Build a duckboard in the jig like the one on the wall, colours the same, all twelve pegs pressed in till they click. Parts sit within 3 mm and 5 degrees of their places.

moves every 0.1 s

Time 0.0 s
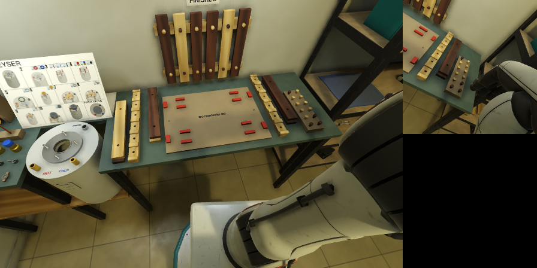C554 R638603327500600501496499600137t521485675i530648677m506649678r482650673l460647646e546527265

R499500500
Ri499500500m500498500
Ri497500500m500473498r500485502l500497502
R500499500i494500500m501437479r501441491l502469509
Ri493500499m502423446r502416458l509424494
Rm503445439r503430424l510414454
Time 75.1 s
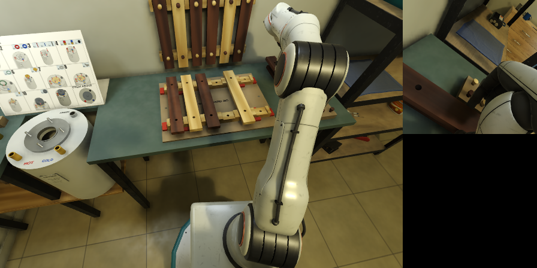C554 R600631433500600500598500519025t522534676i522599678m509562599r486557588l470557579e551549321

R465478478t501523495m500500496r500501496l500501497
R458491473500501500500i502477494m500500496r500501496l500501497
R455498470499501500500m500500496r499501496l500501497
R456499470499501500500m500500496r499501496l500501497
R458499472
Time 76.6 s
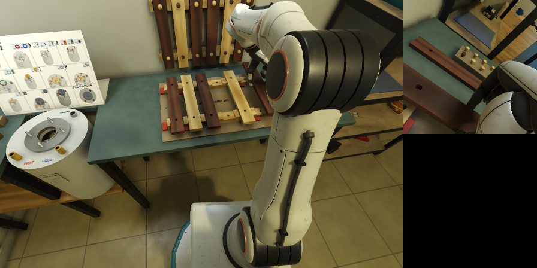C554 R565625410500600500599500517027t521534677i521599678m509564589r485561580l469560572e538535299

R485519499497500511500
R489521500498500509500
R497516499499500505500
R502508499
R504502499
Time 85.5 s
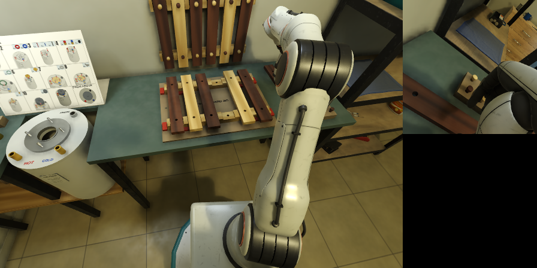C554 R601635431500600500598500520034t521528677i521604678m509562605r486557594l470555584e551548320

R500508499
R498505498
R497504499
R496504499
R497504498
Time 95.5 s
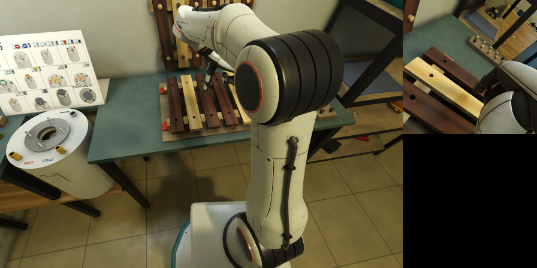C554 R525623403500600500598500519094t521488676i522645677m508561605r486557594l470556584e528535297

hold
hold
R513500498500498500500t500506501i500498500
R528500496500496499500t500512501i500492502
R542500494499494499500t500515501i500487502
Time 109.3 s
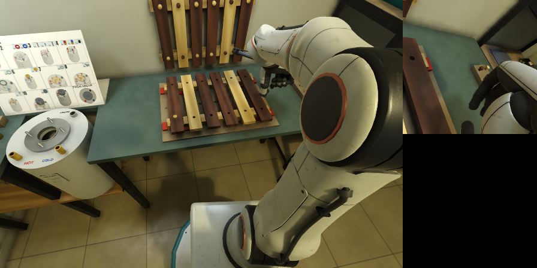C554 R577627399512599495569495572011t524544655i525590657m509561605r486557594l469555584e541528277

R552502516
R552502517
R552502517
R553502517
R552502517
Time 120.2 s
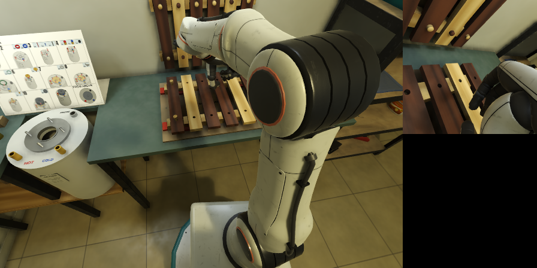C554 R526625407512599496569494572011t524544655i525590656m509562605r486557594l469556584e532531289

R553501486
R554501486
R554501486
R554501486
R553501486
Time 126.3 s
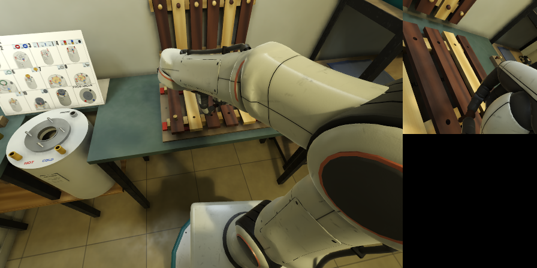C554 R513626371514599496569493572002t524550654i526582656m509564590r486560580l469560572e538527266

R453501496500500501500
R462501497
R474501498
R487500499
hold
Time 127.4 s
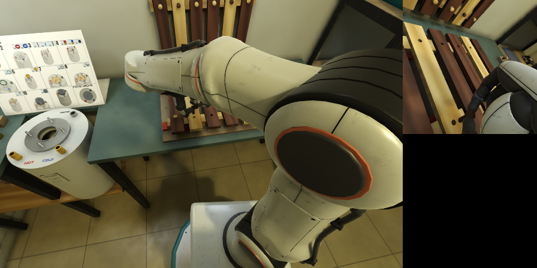C554 R495627369513599496569493572002t524550654i526582656m509564590r486560580l469560572e532528273

hold
hold
hold
R500506499
R499512499
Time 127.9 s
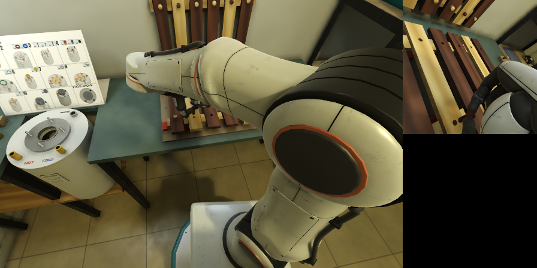C554 R495629370513599496569494572002t524550654i526582656m509564590r486560580l469560572e532528273

R500512500
R502508500
R503505500
R503504499
R501506499
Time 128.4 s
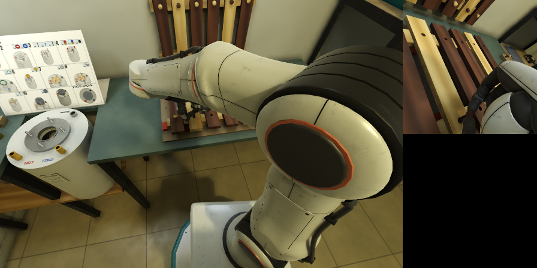C554 R496633370513599496569493572002t524550654i526582656m509564590r486560580l469560572e530528275

R499507499
R499508499
R501508499
R501506499
hold
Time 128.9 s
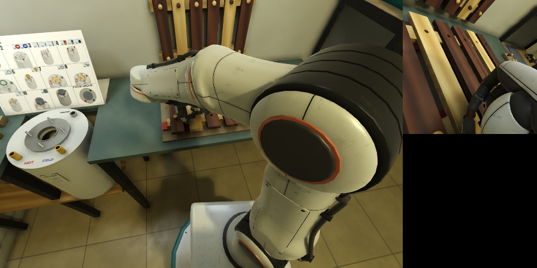C554 R495636370513599496569493572002t524550654i526582656m509564590r486560580l469560572e529529276

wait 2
Rt501504499i501496498
Rt500500499i500499500
Rt500499500i500501500
Rt500498500i500501500
Rt500498500i500502500
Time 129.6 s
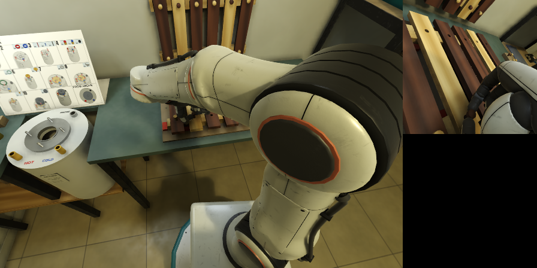C554 R495636370513599496569493572004t524548654i526583656m509564590r486560580l469560572e529529276

Rt500497500i499503500
Rt500495500i499506500m500499506r500500504l501498504
Rt500497501m500498510r500498505l500498504
Rm500498511r500496506l501497508
Rm500500508r500498508l500499505
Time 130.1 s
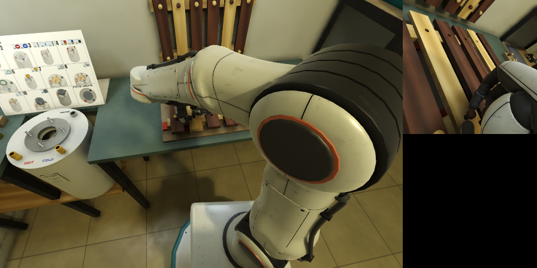C554 R495637370513599496569493572011t524544654i525590656m509561600r486557586l469557578e529529276

R501496500m500499505l500500505
R501491500m500500503r500501505l500500502
R501484499m500500502r500500503l500500502
R501476499m500501502r500500503l501500502
R510471501l501500502
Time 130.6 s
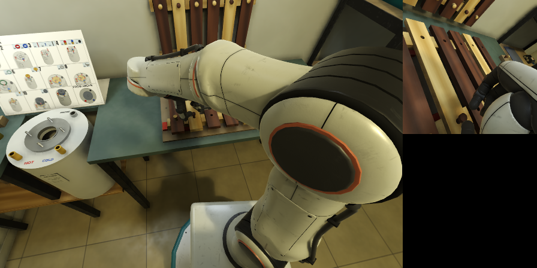C554 R495628370513599497569493572011t524544655i525590656m509562605r486557593l469557583e531528274

R527473505
R543484507l500499501
R552494508
R555501508500500500500
R556503508
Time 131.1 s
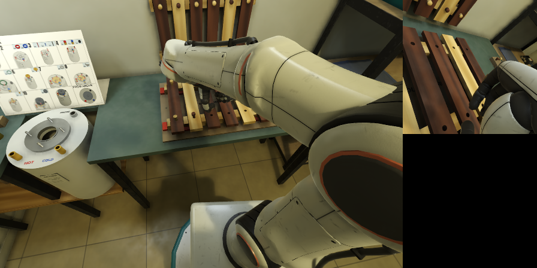C554 R520623374512599495569495572011t524544654i525590656m509562605r486557594l469556584e539527265

R557503509
R557502509
R556502509
R556503508
R556503508
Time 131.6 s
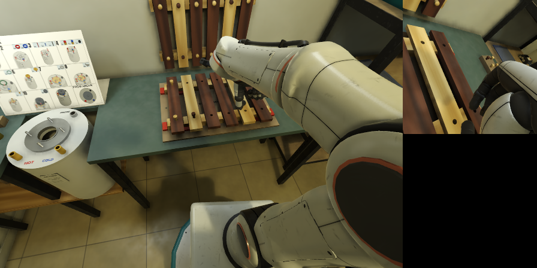C554 R546625379512599495569495572011t524544654i525590656m509562605r486557594l469556584e541527259

R557503508
R556503509
R556503509
R556503509
R556503509
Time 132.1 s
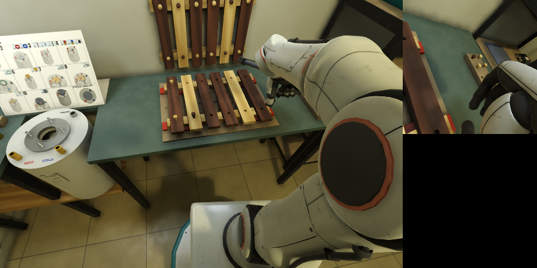C554 R579626384512599496569495572011t524544654i525590656m509562605r486557594l469556584e540527263

R556502509500501499500
R556503509
R556503509
R555503509
R555502509
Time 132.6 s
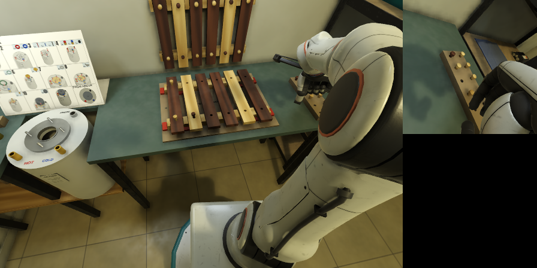C554 R609628389512599495570496572011t524544654i525590656m509562605r486557594l469556584e545528275

R556503509
R557503509
R557503509
R549510507
R536524505
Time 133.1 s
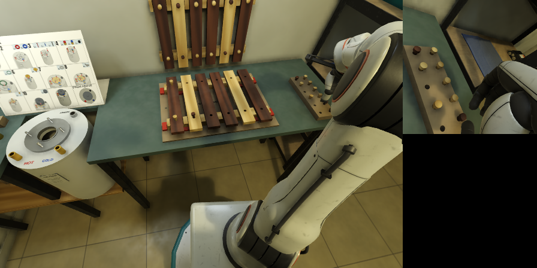C554 R637632394512599495570496572011t524544654i525590656m509562605r486557594l469556584e556532288

R520530503
R508527502
R501518500
R498509499
hold
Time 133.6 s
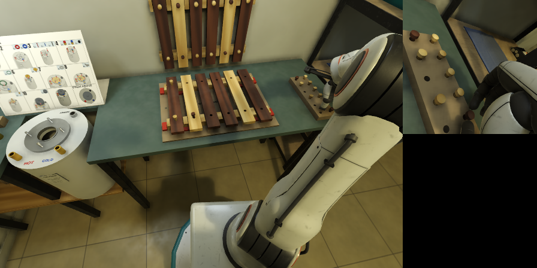C554 R641642395513599495570495571011t524544654i525590656m509562605r486557594l469556584e561535293

R499499500
hold
Rt500505500i500495500
R499500500
R499500500501499500500
Rt500502500i500495500
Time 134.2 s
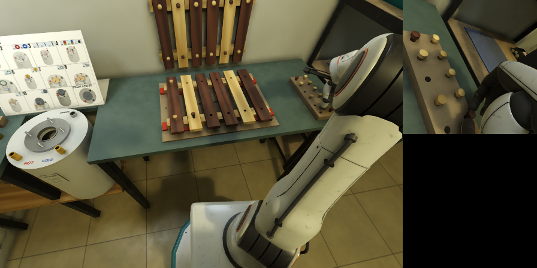C554 R641642395513599496569494572004t524549654i525586656m509562605r486557594l469556584e561535293

R500499499500500500500
Rt500502500i500495500
Rt500500499i500499499r500500499
Rt501503497i501496497m500500496r500500496l501500497
R500496499t501507496i501493496m500499495l501501496
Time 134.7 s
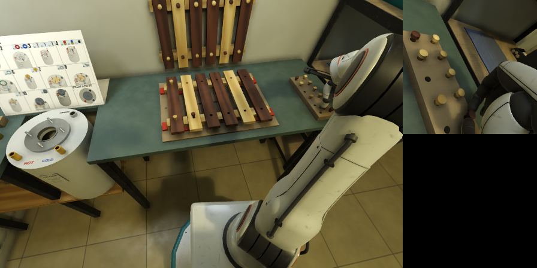C554 R641642395513599496569494572003t524549654i526583656m509562605r486557593l470556584e561535294

R500490499r500500496
R500482499t501508497i501493497m500500495r500500496l501501496
R499477499i501493497m500500495r500500496
R497471500r500500496l500501497
R493467501m500500496r499501496l500501497
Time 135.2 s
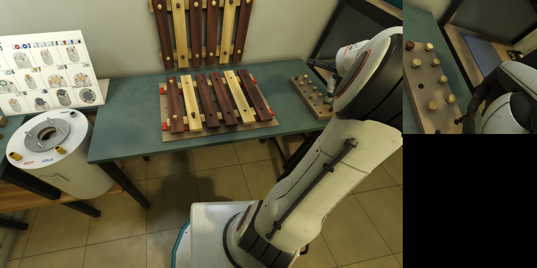C554 R641635395513599496569494572000t525550653i526582656m509561597r486557587l470557578e559533290

R480472503m500500496r499501496l500501497
R462486506
R451496509m500501496r500501497l500501497
R446499509
R447500509
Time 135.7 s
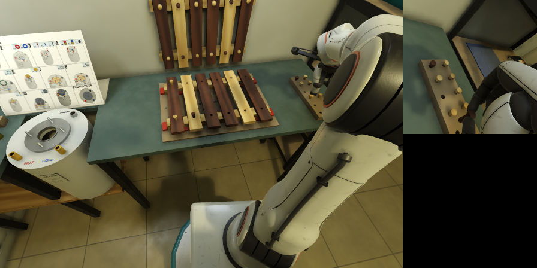C554 R621625399513599496569493572001t525550653i526582656m509562590r486558581l469559573e551530285

R446500509m500502499r499502498
R447500509
R447500509
R448501510
R447501510
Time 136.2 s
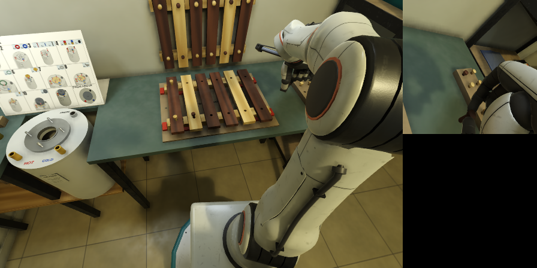C554 R592625404514599496570493572002t525550653i526582656m509564589r485560580l469559572e544529283

R446500510
R446500509
R447500509500500501500
R448500510
R447500510
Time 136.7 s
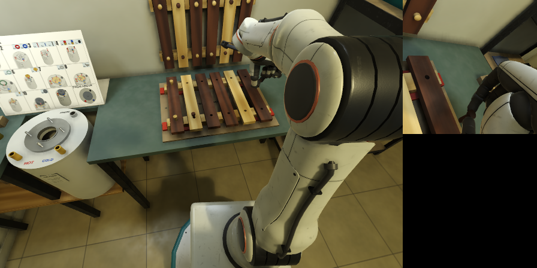C554 R563626409514599496570493571002t525550653i526582656m509564589r485560580l469559572e539530287

R448501509
R448500509
R448500510
R447500510
R447500509
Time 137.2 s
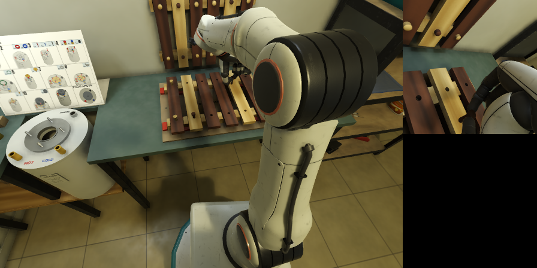C554 R534626414513599496570493571002t525550653i526582656m509564589r485560580l469559572e532533295

R448500509
R448500510
R448500510
R448500509
R449500509
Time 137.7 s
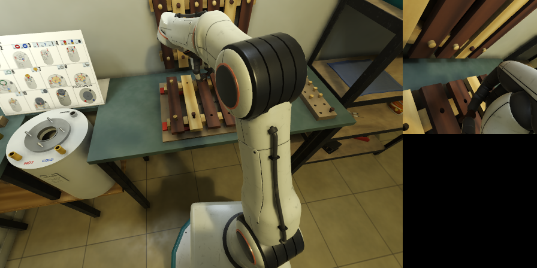C554 R505626420513599496570494571002t525550653i526582656m509564589r485560580l469559572e521540304

R451499508
R460499507
R471499505
R484500503
R494499501
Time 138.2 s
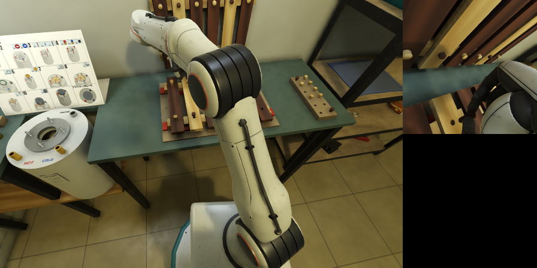C554 R486626423513599495570494572002t525550653i526582656m509564589r485560580l469559572e511547311

hold
hold
hold
hold
R501506499
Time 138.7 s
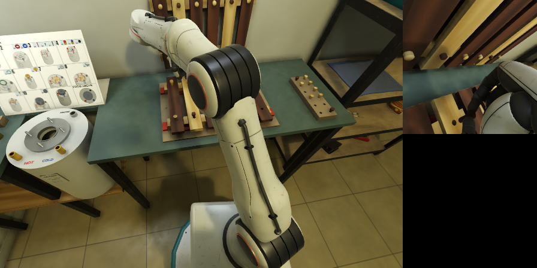C554 R485626423513599496569494572002t525550653i526582656m509564589r485560580l469559572e511547311

R500513500
R501513500
R503507499
R503504499501500500500
R502504499
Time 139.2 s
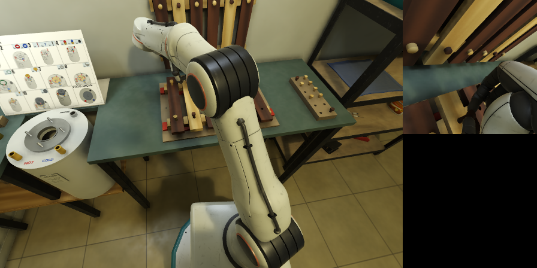C554 R486632424513599496570494572002t525550653i526582656m509564589r485560580l469559572e511548312

R500506499
R499506498
R499507498
R500507499
R501506499
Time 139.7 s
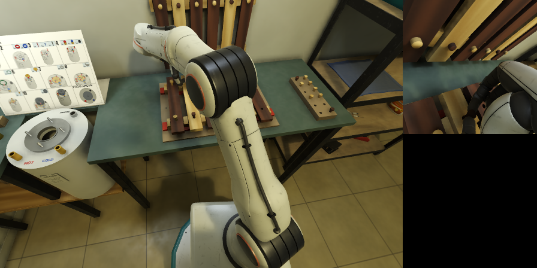C554 R485635424513599496569494572002t524550653i526582655m509564589r485560580l469559572e510549313

hold
hold
hold
Rt501505499i501494498r500501500
Rt500502499i500498499
Rt500499500i500501500r500500499
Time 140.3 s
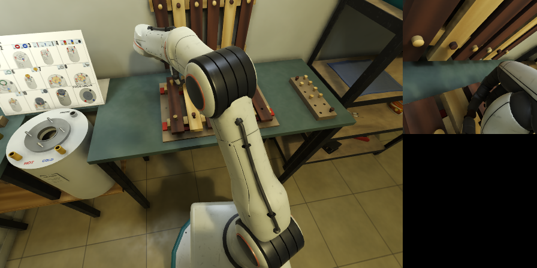C554 R485636424513599496569494572002t524550653i526582655m509564589r486560580l469559572e510549313

Rt500499500i500501500r500499500
Rt500498500i500502500
Rt500497500i500502500
Rt500496500i499503500
Rt500498500
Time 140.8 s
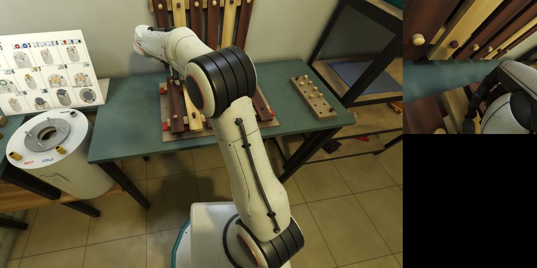C554 R485637423513599496569494572008t524546653i525586656m509564589r486559580l469559572e510549313

Rt500498500i499503500m500499505r500499503l500499502
Rt500499501m500498510r500498509l501497507
R501498499i500502501m500497511l500499506
R501494499t500499501m499499509r500499505l500499503
R501487499m499500503r500500503l501498504
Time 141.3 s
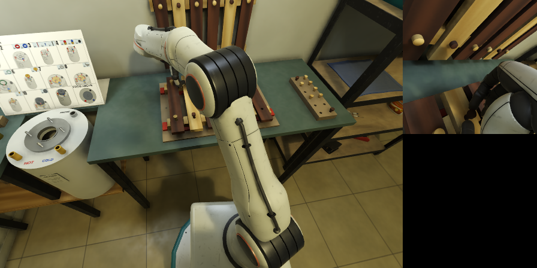C554 R485636423513599496569494572010t524544654i525589656m509561601r486557588l469557579e510549313

R501478500m500500503r500500503l502498504
R503472499m500500503r500500503
R517472497r500500503l500500503
R534477495l500500502
R547488493r500500502
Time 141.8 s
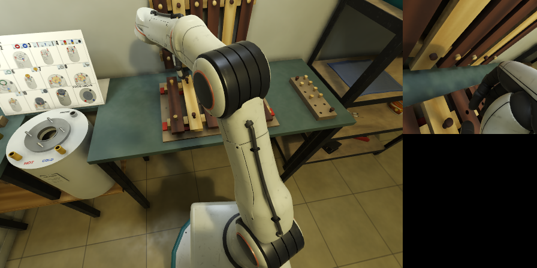C554 R492624422513599496569494572011t524544654i525589657m509561605r486557593l470555584e515544309

R553497492
R555502491
R556502491
R556501491
R555501491
